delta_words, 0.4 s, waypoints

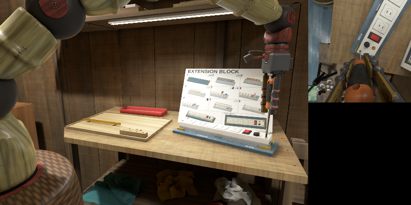R 382 174 670, 0 100 0, 15 0 99, 26. Base. Camera 1130, 0 21 98, 100 2 0

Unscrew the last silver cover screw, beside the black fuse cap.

R down 1 away 5 ccw 52 close 26
